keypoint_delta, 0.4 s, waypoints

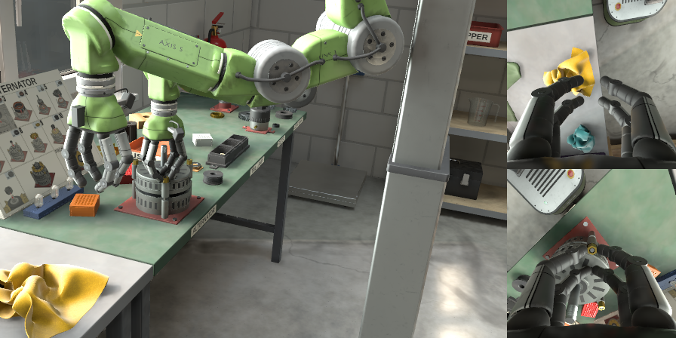R -178 501 1240, 0 100 0, -82 0 -57, 12, tips 18 -13 146, 18 15 147, -18 8 146, -18 -8 145. L -235 373 877, 0 100 0, 88 0 -47, 23, tips 18 20 147, 18 -20 147, -18 -19 147, -18 19 147. Base. Camera 614, 3 36 93, 100 -8 0

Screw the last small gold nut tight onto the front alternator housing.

R492500488482499526517499475t500494500i500505500m500511500r500490500 L500500500504500498496500502t500500500i500500500m500500500r500500500 B500500500
